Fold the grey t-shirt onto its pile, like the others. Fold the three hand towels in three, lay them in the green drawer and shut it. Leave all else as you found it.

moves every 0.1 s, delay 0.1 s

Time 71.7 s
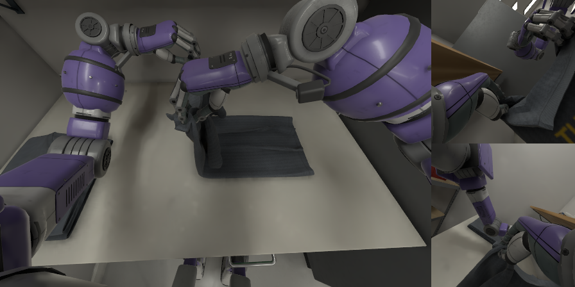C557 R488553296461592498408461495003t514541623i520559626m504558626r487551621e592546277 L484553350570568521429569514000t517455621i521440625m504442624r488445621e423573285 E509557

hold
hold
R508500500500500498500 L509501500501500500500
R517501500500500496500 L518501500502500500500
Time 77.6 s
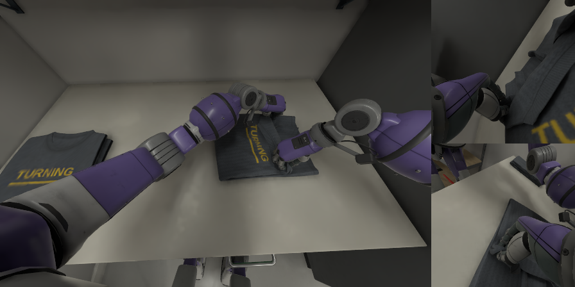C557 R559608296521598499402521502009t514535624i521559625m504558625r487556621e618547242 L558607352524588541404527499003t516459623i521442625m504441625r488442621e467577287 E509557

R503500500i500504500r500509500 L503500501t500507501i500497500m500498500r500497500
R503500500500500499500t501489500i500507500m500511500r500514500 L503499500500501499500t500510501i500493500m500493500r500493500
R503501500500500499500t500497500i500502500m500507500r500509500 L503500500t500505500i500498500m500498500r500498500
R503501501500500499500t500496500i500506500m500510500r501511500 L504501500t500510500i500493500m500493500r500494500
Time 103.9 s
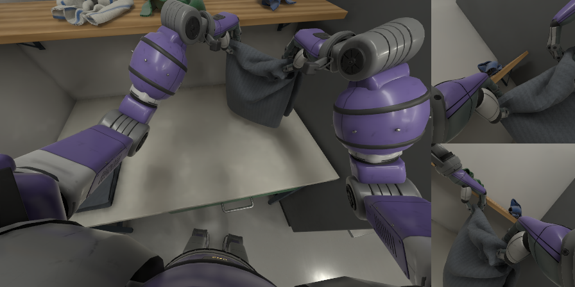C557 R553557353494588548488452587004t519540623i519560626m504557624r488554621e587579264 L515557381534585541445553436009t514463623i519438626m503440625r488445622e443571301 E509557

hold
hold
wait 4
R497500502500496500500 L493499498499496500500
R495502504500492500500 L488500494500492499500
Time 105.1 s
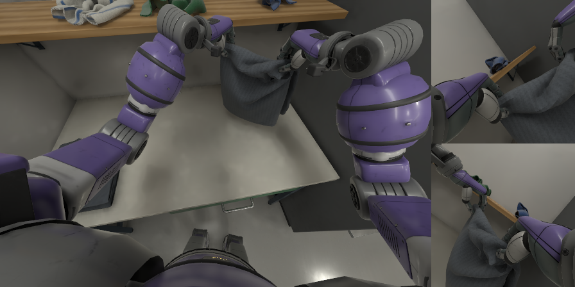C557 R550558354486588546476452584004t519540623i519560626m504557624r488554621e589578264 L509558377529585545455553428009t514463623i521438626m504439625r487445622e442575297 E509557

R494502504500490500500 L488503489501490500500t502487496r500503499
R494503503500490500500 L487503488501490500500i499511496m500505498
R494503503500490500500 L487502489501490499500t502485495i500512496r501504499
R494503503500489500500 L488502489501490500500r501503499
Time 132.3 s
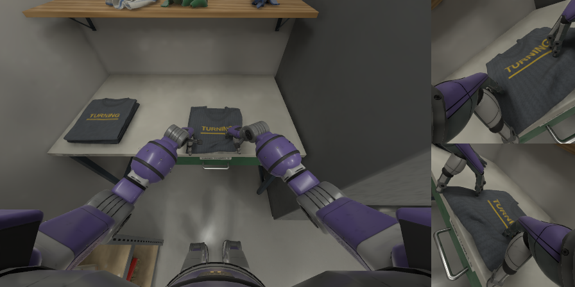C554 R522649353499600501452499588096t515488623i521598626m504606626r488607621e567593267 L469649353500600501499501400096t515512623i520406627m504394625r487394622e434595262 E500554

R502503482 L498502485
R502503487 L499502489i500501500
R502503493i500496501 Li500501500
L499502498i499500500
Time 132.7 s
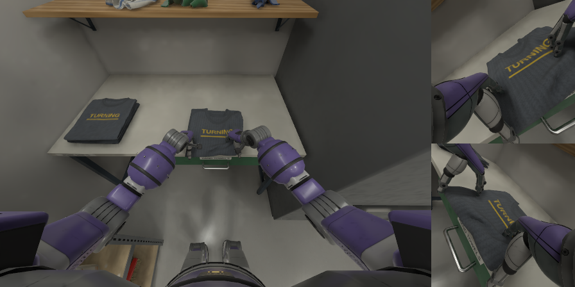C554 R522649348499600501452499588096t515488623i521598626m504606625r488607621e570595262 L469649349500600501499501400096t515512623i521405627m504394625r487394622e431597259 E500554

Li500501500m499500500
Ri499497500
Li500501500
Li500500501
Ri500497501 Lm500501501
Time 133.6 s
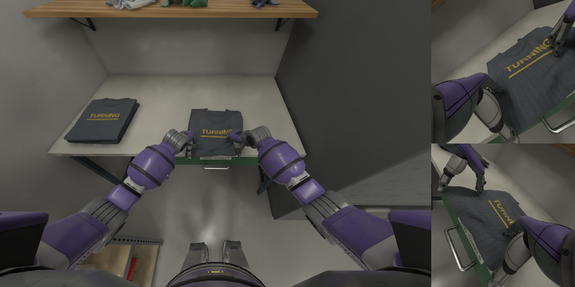C554 R522649348499600501452499588096t515488623i521598626m504607625r488607621e570595261 L469649349500600501499501400096t515512623i521404626m504393626r487394622e431597258 E500554

Rm500498501
Ri500495501
hold
Li500500501m499502500
Ri500495501
hold
Ri500495501 Li500499499
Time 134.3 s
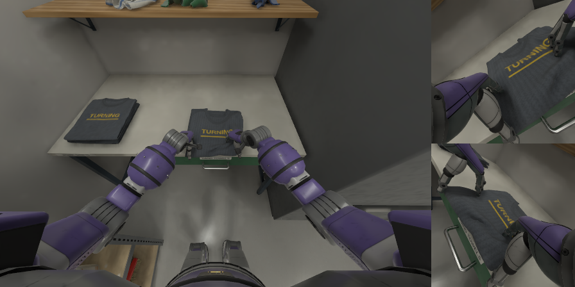C554 R522649348499600501452499588096t515488623i521597626m504606626r488607621e570595262 L469649349500600501499501400096t515512623i521403627m504394625r487394622e431597258 E500554

Rm499498500 Li500497499
Li500495498
Li500493497
Li500491497m500501500
Li500490496
Li500489496
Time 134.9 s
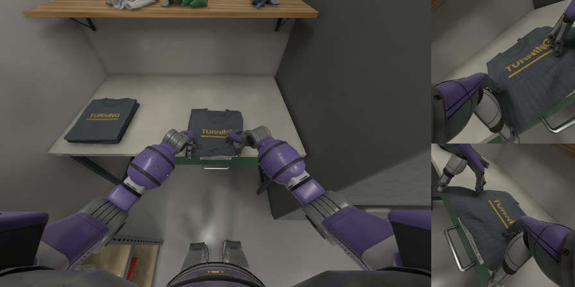C554 R522649348499600501452499588096t515488623i521596626m504606625r488607621e570595261 L469649349500600501499501400096t515512623i521402626m504393625r487394622e431597258 E500554

Li501489496m500502500
Li501490496
Rm500499500
hold
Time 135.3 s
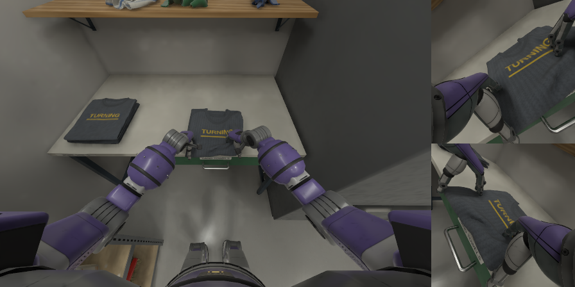C554 R522649348499600501452499588096t515488623i521596626m504606625r488607621e570595261 L469649348500600501499501400096t515512623i521393624m504394625r487394622e431597258 E500554

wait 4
Li500496498
hold
Lm499502501
Li500497499
R501503494 L500501497
R501503489m500499501 L500501494
R502503486 L499501491i500501500
R502503486 L499501491i500503501m499503501
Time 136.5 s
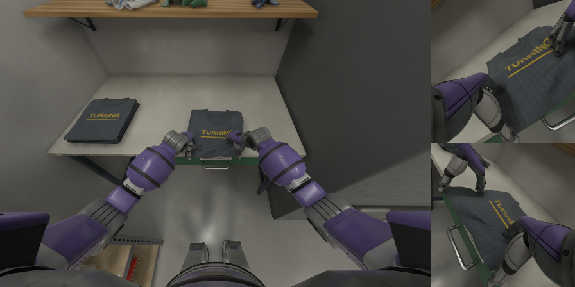C554 R522649346499600501452499588096t515488623i521596626m504606625r488607621e570595260 L469649347500600501499501400096t515512623i521391623m504393625r487394622e431597257 E500554

R501503487 L500501491
R501503487i501496501 L500501492i500502501
R501504486 L500501491
R501503487 L500501492
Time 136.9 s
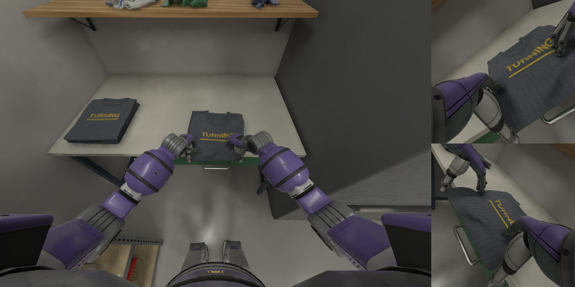C554 R522649341499600501452499588096t515488623i521596626m504607626r488607621e572596256 L469649343500600501499501400096t515512623i521393624m504394626r487394622e429598254 E500554

R501503490m499498500 L500501494
Ri500496501
Lm499502500
hold
Ri500497500
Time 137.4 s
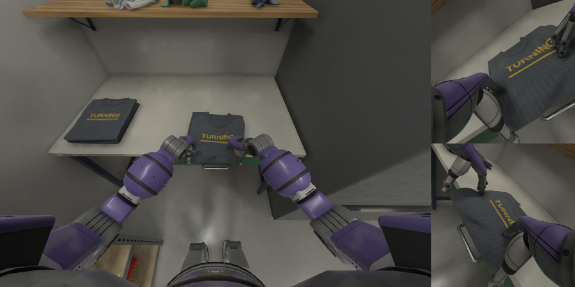C554 R522649339499600501452499588096t515488623i521597626m504607625r488607621e573597253 L469649341500600501499501400096t515512623i521394624m504394625r487394622e429598252 E500554

Ri500498500
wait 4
Lm499501500
Ri499497501
Rm500497501
hold
hold
Ri500498500
Ri500499500
hold
Ri500499500
Ri500499500 Lm499500501
Li501501500
Ri500499500
R501503498499500500500t500501500i500498500m500495500r500498500 Lt500499501i501502501m499502501r500501500
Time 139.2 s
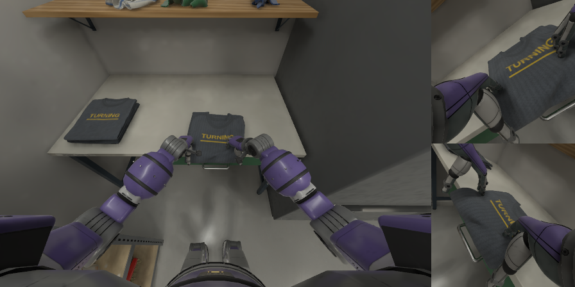C554 R522649338499600501452499588096t515488623i521598626m504607625r488607621e573597253 L469649341500600501499501400096t515512623i521394624m504394626r487394622e429598252 E500554

R499501497502501501500i500497501 L501500496503499500500i500502501m499502500
R497499495505502503500t500502501i500495502m500493500r500497500 L502498493507499500500t500498501i500503501m499504500r500502500
R496498494507502504500i500494502 L503497491509500500500i499502501
R497497494508502504500t500502501i500494501m500495500r500498500 L503496492509500500500t500498501i499502501m500503500r500502500
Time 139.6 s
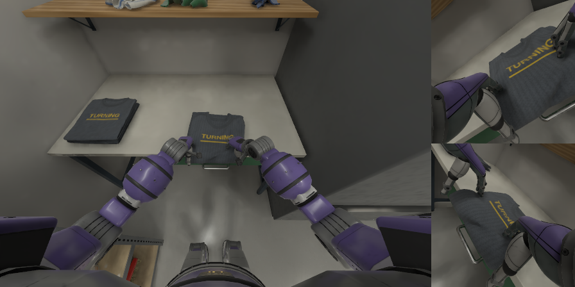C554 R522648338497600505453494588096t515489623i521596627m504603625r488605622e573598251 L469649340500600505500505400096t515511623i522396625m503395626r487395622e428599249 E500554

R498498495508503504500i500497500m501500500 L502498493509500500500
R499500495509503504500t500502501i500502500m500502500r500498500 L502499493510500500500t500499500m501499499r500502500
R500502494510501504500i501509498r500499500 L501502492511500500500t500495502i500503501m501500500r500506500
R501503493510500505500t500502500m500501500r500499500 L501503493511500500500t500498501i500499500m501501500r500501500
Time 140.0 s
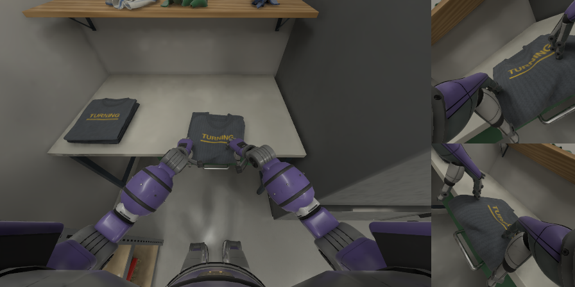C554 R521647336492598517457481589090t515491624i520592628m504600625r488603621e573600243 L470647338500598519500519402095t515509624i521400626m503398626r487397622e428600241 E500554

R502505493511500505500i500506498r500499500 L500506493512500500500t500497501i500498499r500504500
R502507494511500505500i500503499r500498500 L500507493512500500500t500494501i501500500m500502500
R502508494511500505500i500501500m500499500 L500508493512500500500t500501500i500499500m500499500r500500499
R503508495511500506500t500502500m499500500r500498500 L500507494513500500500t500497501m500501500r500501500
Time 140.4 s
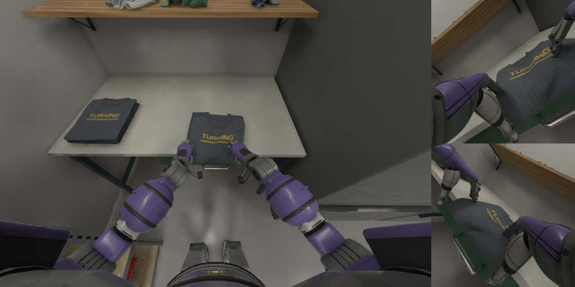C554 R521649334485594532459465584093t515493624i521600626m504601625r488601621e574601235 L470649336500594535500535406089t515505625i521402626m504399626r487401622e430602232 E500554

R503507495511500506500t500501500i500499500m500498500r500499500 L500507495513500500500t500503499i500497499m500502500r500498500
R503506496511500505500t500502500i500498500m500498500r500499500 L500506496513500500500t500500499i500501499m500503500r501500500e523504479
R502505497511500505500t500505501r500496500 L500505497513500500500t500501500i500499500m500501500r500502500e524503483
R501504498511500505500t500502500i500499500m500498500r500498500 L499504498512500500500t500493501i500503501m500502500r500504500e522502487
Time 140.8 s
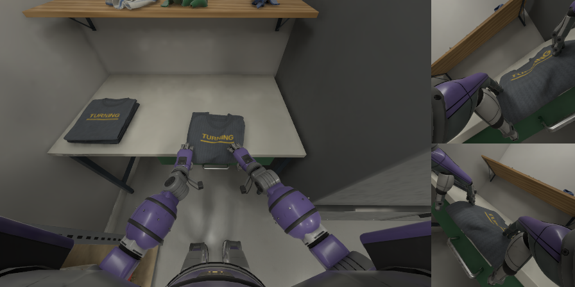C554 R522651333478586546463449578090t515495624i521599626m504600625r488600621e575601229 L470651334500586551500551414089t515504625i521400626m504400625r487401622e438604223 E500554

R500503499511500506500t500504501i500499500m500499500r500495500 L500503498512500500500t499500500i500499500m500500499r500502500e511501493
R500504498511500506500t500507501i500496501m500498500 L500504497512500500500t500494501i500505501m500502500r500503500
R500503499511500506500t500501500i500501500m500499500r500498500 L500503498513500500500t500504499i500496499m500502500r500499500
R501502499512500505500t500504500i500499500m500498500r500499500 L500501500514500500500t500500499i500497498m500503500r500501500
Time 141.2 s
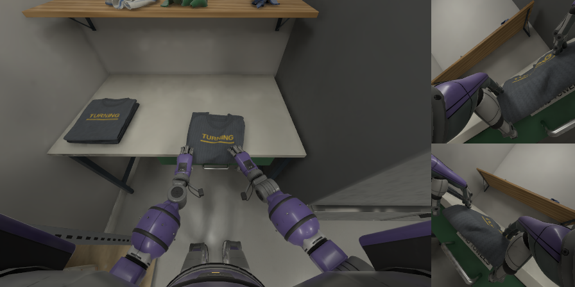C554 R522652332472576559467435568084t515499625i521597626m504598625r488595621e573601227 L470652333500576565500565424084t515502625i521404627m504402625r488404622e442604219 E500554

R501503499512500505500t500497499i500500499m500498500r500501500 L500502499513500500500m500502500
R501503499511500505500t499500500i500501500m500499500r500498500 L500502499513500500500t500499499i500501499m500502500
R500502500511500506500t500507500i500497500m500497500r500501500 L500502499513500500500i500504499
R500502501510500505500t499500500i500497500r499500500 L500501500511500499500t500495501i500503501m500503500r500501500
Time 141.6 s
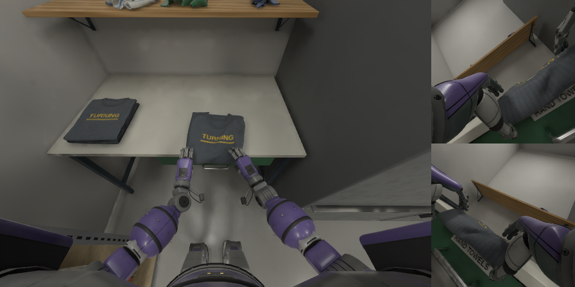C554 R522652332466563570472422556081t515500625i521597626m504596625r488594621e571602229 L470652333500563578499578437083t515501625i521402625m504404625r488405622e435603226 E500554

R499501504506500503500t500502500i500498500m500499500 L500501503507500499500t500489501i500506501m500505500
R497499509t500496499m500499500r500499500 L500499508t500499500i500501500m500501500r500502500
R495499513t500500499i500501500 L500499513t500498500i500503500r500501500
R494499515500500500500t500505500i500497500m500498500 L500498516t500505499i500498499m500499500r500502500
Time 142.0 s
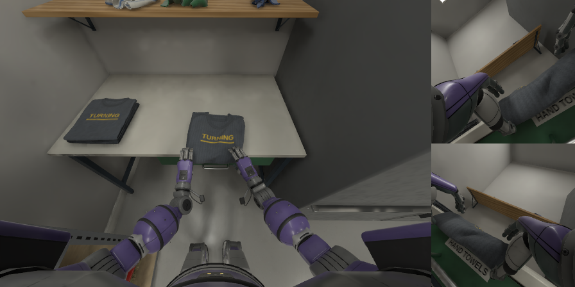C554 R521652334463554576476416549077t515503625i521595626m504594625r487594621e568603233 L470652335500554584500584446071t515494625i521407626m504408625r488406622e436604231 E500554

R494497514t500499500r500499500 L500498514i500501499r500501500
R496497511t500505500i500499500m500498500r500495500 L500497511t500501499m500502500r500502500
R498497505t500498500i500500499m500498500r500498500 L500497505t500497500i500501500r500505500
R500497501t500501500i500497500m500497500r500497500 L500497501t500491501i500504501m500504500r500506500
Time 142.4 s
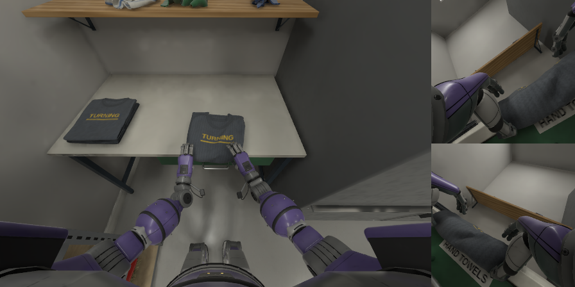C554 R519651340463554576476416549074t515504624i521593626m504592625r488593621e565603237 L470651340500554584500584446076t515499624i521408625m504407625r488407622e437603235 E500554

R501496500 L500497499t500497500i500503500m500501500r500503500
R501496500t500505500i500499500m500499500r500497500 L500496500t500494500i500505500m500501500r500504500
R500497500t500511500i500497500m500498500r500497500 L500496500t500501500i500501500m500502500r500499500
R500497499t500503500i500496500m500497500 L500496499t500497500i500502500r500504500
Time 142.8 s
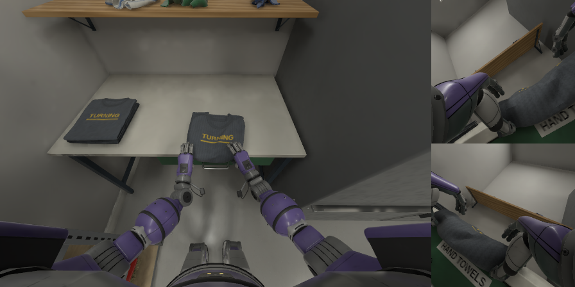C554 R519650340463554576476416549071t515505624i521590626m504590625r488589621e566603237 L470650341500554584500584446068t515494625i521412625m504410625r488412622e436603235 E500554

R501496499t500502500i500498500m500498500r500496500 L500496498t500492500i500505500m500504500r500504500
R501495499t500497500i500498500m500498500r500499500 L500496499t500499500i500501500m499500500r500502500
R500497499t500497500 Lt500495500i500504500m500503500r500504500
L500499500t500504500i500498500m500501500r500497500
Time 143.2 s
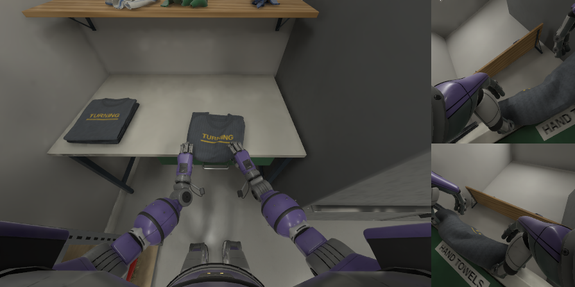C554 R519648340463554576476416549064t515509624i521587626m504587625r488586621e567603236 L470648340500554584500584446060t515489625i521415625m504413625r488416622e436603234 E500554

Rt500499500 Lt500504500m500501500
hold
Rt500501500 Lt500502500
Lt500499500
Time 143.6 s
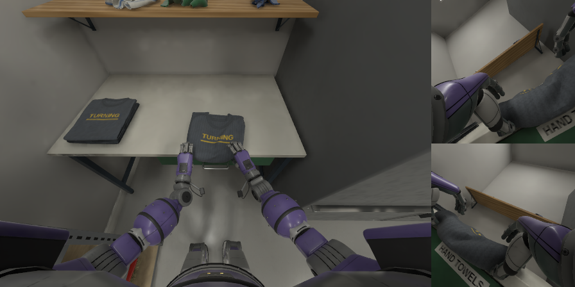C554 R519648340464554576476416549066t515506625i521587626m504587625r488586621e567603235 L470648340500554584500584446064t515493625i521414625m504414625r488414622e435603233 E500554

hold
Rt500504500i500497500m500497500r500498500 Lt500496500i500503500m500502500r500502500
R501502499t500506500m500498500r500495500 L500502499t500495500r500506500
R501503498t500501500i500499500r500498500 L500503497t500499500i500502500r500501500
R501503497t500504500i500496500m500496500r500497500 L500503497t500496500i500504500m500504500r500503500
R501503497t500507500i500496500m500497500r500496500 L500503497t500496500i500505500m500505500r500504500
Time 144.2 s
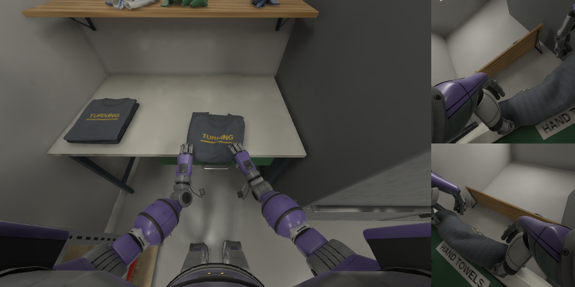C554 R520649339463554576476416549060t515510625i521584626m504585625r488583621e567603235 L470649339500554584500584446059t515491625i521416625m504416625r488417622e436603233 E500554

R502503498t500501500i500499500m500499500r500498500 L500503498t500496500m500505500
R501503498t500504500i500496500m500495500r500495500 L500503498t500496500i500505500m500505500r500505500
R501503498t500504500i500495500r500495500 L500503498t500496500i500505500m500505500r500504500
R501503498t500504500i500495500m500495500 L500503498t500496500i500505500m500505500r500505500
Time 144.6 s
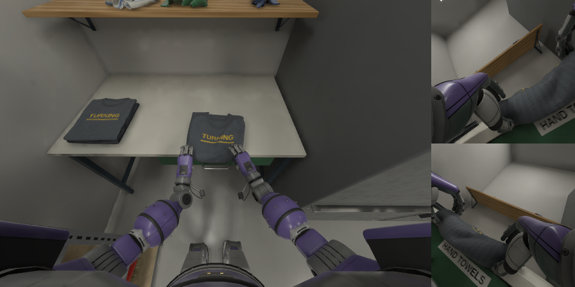C554 R520650338463554576476416549052t515513625i521580626m504580625r488579621e567603235 L470650338500554584500584446049t515486625i521422625m504422625r488422622e436603233 E500554

R501502498t500504500i500495500m500495500r500495500 L500502498t500496500i500505500m500505500r500505500
R501502498t500504500i500495500m500495500r500495500 L500502498t500496500i500505500m500505500r500505500
R501502498t500504500i500494500m500495500r500495500 L500502498t500495500i500505500m500505500r500504500
R501502499t500504500i500494500m500495500r500495500 L500502498t500495500i500505500m500505500r500505500
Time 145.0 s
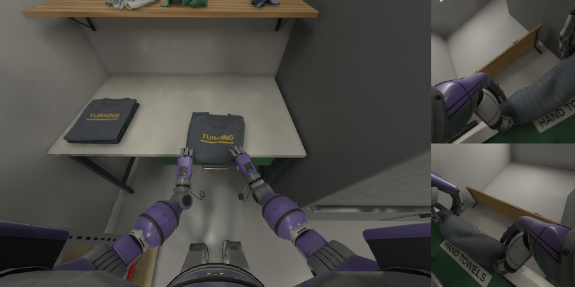C554 R520651337463554576476416549040t515518625i521573626m504574625r488573621e567603235 L470651338500554584500584446039t515482625i521428625m504428625r488428622e436603233 E500554

R500502499t500505500i500494500m500495500r500495500 L500501499t500495500i500504500m500504500r500504500
R500502499t500505500i500494500m500495500r500495500 L500502499t500494500i500505500m500505500r500505500
Rt500505500i500495500m500495500r500495500 L500501499t500494500m500504500r500504500
R501501499t499506500m500495500 L500501499t500494500
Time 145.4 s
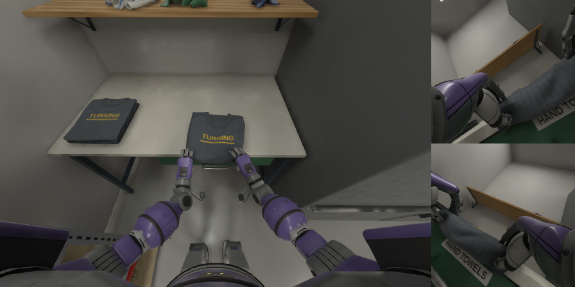C554 R521652337463554576476416549029t516523625i521566626m504568625r488567622e567603235 L470652337500554584500584446028t515476625i521434625m504433626r488433622e436603233 E500554

Rt499506500i500496500m500495500r500496500 Lt500492498i500504499m500503499r500505500
Rt499506500i500496500m500495500r500496500 Lt501481494i500511497m500506498r500507500
Rt500505499i500496499m500498499r500495500 Lt503472489i500517494m500509496
R500501500t501516495i500490497m500495498r500492500 Lm500508497
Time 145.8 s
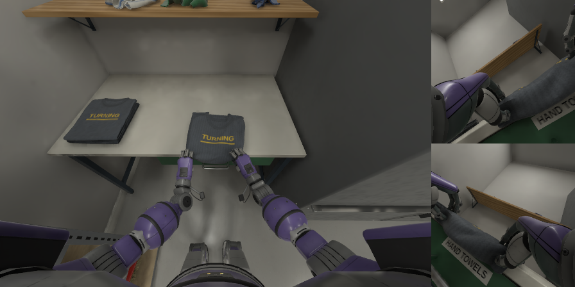C554 R521652337463554576476416549020t515528625i521563626m504563626r488563622e567603235 L470652337500554584500584446011t516465623i521439624m504438624r488439622e436603233 E500554

Rt502525491i500486495m500492497 L500501500t502479492i499514495r500502500
Rt502527490i499484495m500491497 Lt502479491m501507498
Rt502525490i499485494 Lt502478491i499515495r500502500
Rt502523490r500496499 Li500517494m501508497r500503500
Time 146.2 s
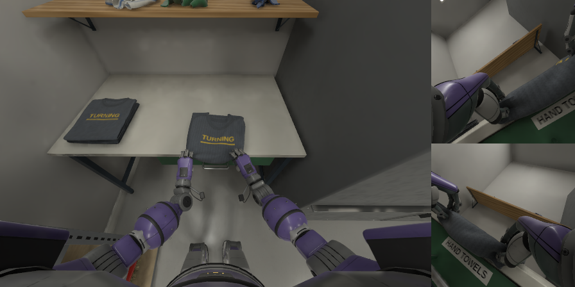C554 R521652337463554576476416549009t516536623i521559625m504560625r487559623e567603235 L470652337500554584500584446008t516462622i520439625m504439624r488442622e436603233 E500554

Rt502524490i499484494m500492497r500495499 L500501500t502477490m500509497
Rt502523490r501493497 Li499518494r500503499
Rt502526489i499482494m500491497r501492497 Lt502476489m500509497r500503499
Ri500482493
Rt503527488i500481493m501491497r501494498 Lt502475489i499518493m501509497r500503500
Rt503528487i500481492m501490496 Li500519493
Lt503474489
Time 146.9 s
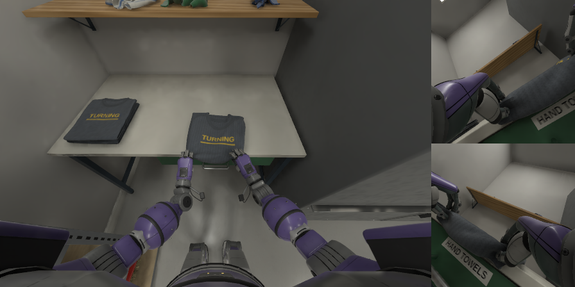C554 R521652337463554576476416548008t516536624i521559626m504559625r487557622e567603235 L470652337500554584500584446007t516463623i520440625m504441625r487445622e436603233 E500554

Rt502529487i499481492 Lt503474488m500510496r500503499
Lt502473488i497519492
Lm500510496
Ri497480492
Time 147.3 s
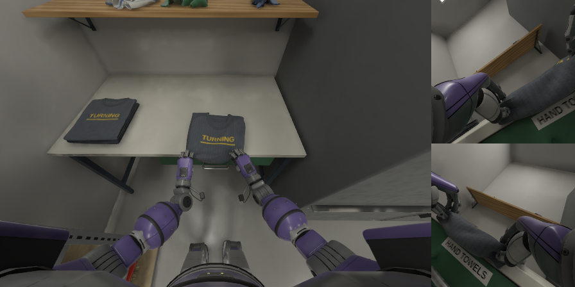C554 R521652337463554576476416548008t517536624i522558626m504558625r488557622e567603235 L470652337500554584500584446007t517463623i521441626m504442625r487446622e436603233 E500554

Lt503472488i500520492
hold
Rt503529487 Lr500502499
Lt502472487m500511496r500503499
Lt502472487
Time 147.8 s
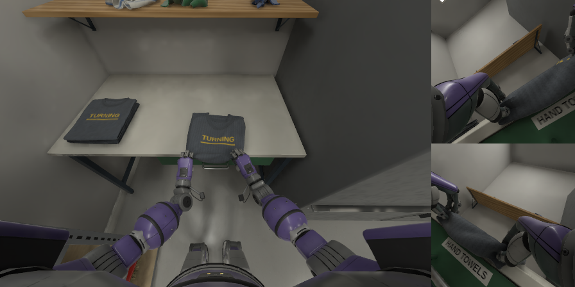C554 R521651337463554576476416548008t515536624i517558626m504558625r488557622e567603235 L470652337500554584500584446006t516463624i521441626m504442626r487447622e436603233 E500554

Rm500490496 Li498521492
Lm501511495
hold
R501501500t502522492i503485494m501493497r500497498 L500500501t502479492i502516494m501508496r501500500
R500500501t501507498i503495498m501500499r500502499 L500499501t501494498i503506498m500501499r501495500
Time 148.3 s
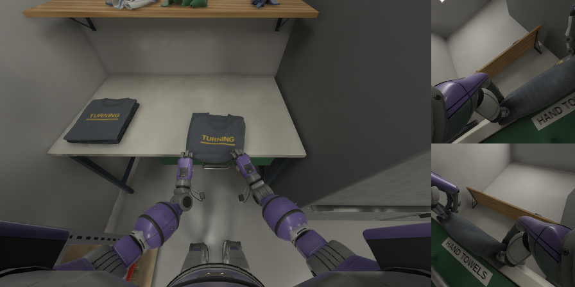C554 R521651337463554576476416548007t515536624i517558626m503558625r488556622e567603235 L470651337500554584500584446006t515463624i517441626m504442626r487447622e436603233 E500554

R500499501t500496501i503504500m501505500r500507499 L499499502t500506500i504497499m500495499r501493499
R500498501t499498501i502502500m501503500r500504500 L500498502t499503500i502499499m500498499r500493499
R500497501t499492500i502507499m500507499r500509500 L500497502t499508500i502493499m500493499r500491500
R500497501t499497499i502503499m500503499r500502500 L500497501t499505500i501496499m500496500r500494500
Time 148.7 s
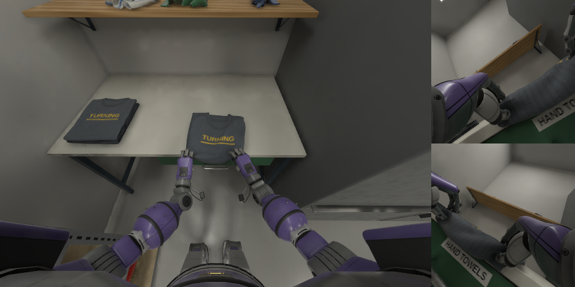C554 R521651337463554576476416549015t515532625i520561626m504562626r487562622e567603234 L470651337500554584500584446014t515468624i521439625m504439625r488440621e436603233 E500554

R500497501t500492499i501507500m500507500r500506500 L499497501t499510500i501490500m500492501r500491500
R499497501t500496499i500502500m500502500r500501500 L500497501t500506500i500497500m500497500r500496500
R499497501t500491499i499506500m500506500r500507500 L500497501t500510500i499493501m500493500r500492500
R499497501t500497500i499503500m500503500r500504500 L500497500t500503500i499498500m500497500r500496500
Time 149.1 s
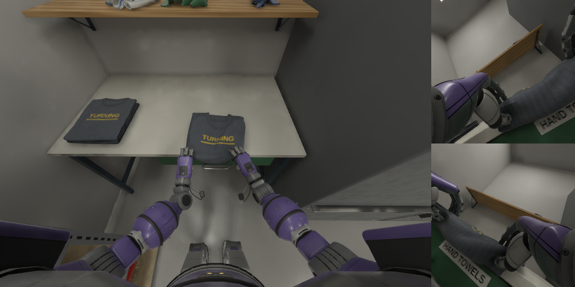C554 R520649337463554576476416549028t515524624i522567625m504568625r487567622e568603234 L470649338500554584500584446030t515477624i522431625m504432625r488432621e435603232 E500554

R500497501t500494500i500509500m500508500r500509500 L500497500t500506500i499492500m500492500r500492500
R500497501t500498501i500505501m500504501r500504500 L500497501t501500500i500497500m500497500r500497500
R499497501t500493500i500509500m500509500r500509500 L500497501t500506500i500492500m500492500r500492500
R499497501t500498500i500503500m500503500r500503500 L500497501t500502500i500498500m500497500r500497500
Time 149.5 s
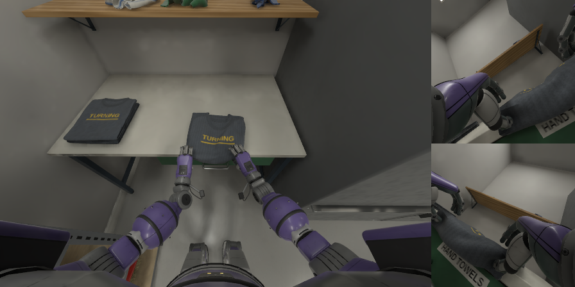C554 R520648338463554576476416549042t515518624i521575626m504575625r487575622e568603234 L470648338500554584500584446042t515482624i521425625m504425625r488425621e435603232 E500554

R499497501t500493500i500507500m500507500r500507500 L500497501t500507500i500493500m500492500r500492500
R500496501499501499500t500490500i500510500m500510500r500510500 L500497501498500501500t500510500i500489500m500489500r500490500
R499495502494502498500t500489500i500511500m500511500r500511500 L500496502493500501500t500510500m500489500r500489500e504500489
R498494502489503496500 L500494502488500500500t500507500i500493500r500493500
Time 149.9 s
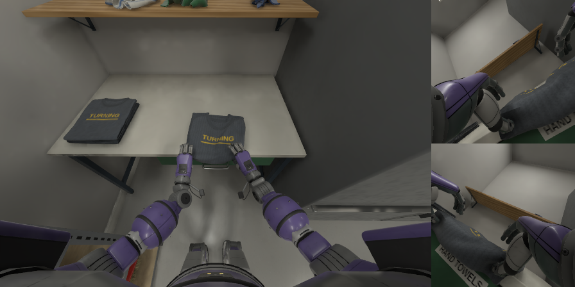C554 R520647338465555575476417550060t515509624i521585626m504584625r487585622e568603233 L470647338500556583499583444060t515491624i521415625m504415625r487415621e434603231 E500554

R498493502486503495500 L500493502485500500500
R498494501485503494500 L500494502484500500500e519503481
R499493502487503495500 L500493502487500500500e520503486
R499493502488503495500 L500492503488500500500e511501494
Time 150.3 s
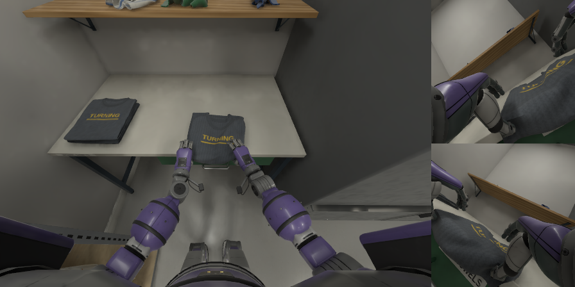C554 R519645339472571564473430566070t515504624i521589625m504589625r487590622e568603229 L470645339500572570500570428069t515495624i521411625m504410625r487410621e440604224 E500554

R498494503488503495500 L500492503488500500500e492499505
R498493503487503495500 L500492504486500500500e474497517
R498495503486503494500 L500496503484500500500
R499494504486504494500 L501496503484500500500
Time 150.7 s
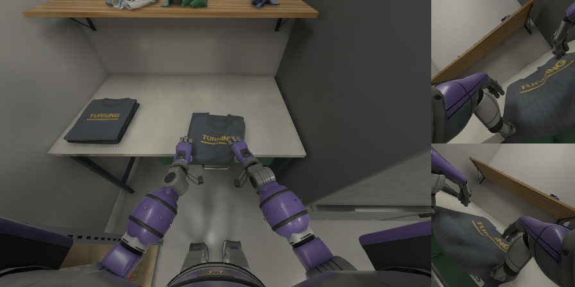C554 R519643339480583551472445579071t515504624i521589625m504589625r487590622e564603228 L470642340500583556500556417070t515495624i521411625m504410625r487410621e438604225 E500554

R498495504486504495500e488501512 L501497503484501500500
R499497504486503495500e496500518 L501498503484501500500
R499499506485502494500e503498526 L500499506484500500500
R499502508484501494500e508496532 L500502508483500500500
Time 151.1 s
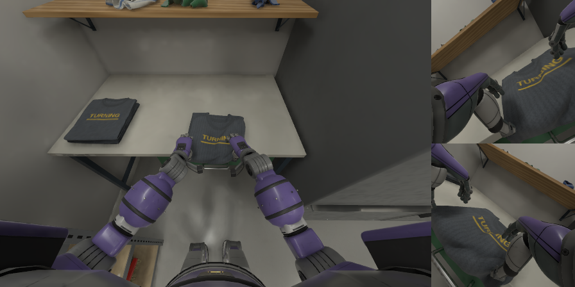C554 R519642340489593534472464589071t515504624i521589625m504589625r487590622e560604233 L470642341500593536500536407070t515495624i521411625m504410625r487410621e429601236 E500554

R499502511485501495500e506493536 L499502511483500500500
R500505513484500495500e504491538 L500505513483500500500
R499506512484500495500e503489539 L500507512484500500500
R500508510484500495500e501489536 L500508510484500500500
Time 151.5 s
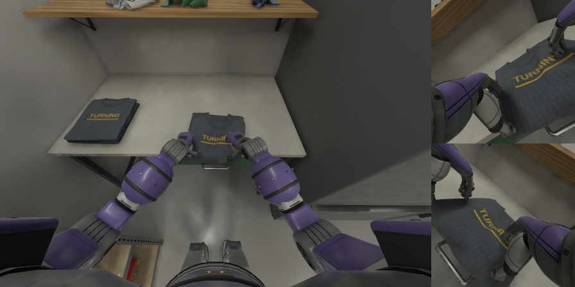C554 R519643344496599513471486595071t515504624i521589625m504589625r487590622e562602247 L470643344500599514500514401070t515495624i521411625m504410625r487410621e428599249 E500554

R500508506489500497500 L500508506488500500500
R500510503 L501510503
R499511500 L501511500
R499510499500500500500 L500509500
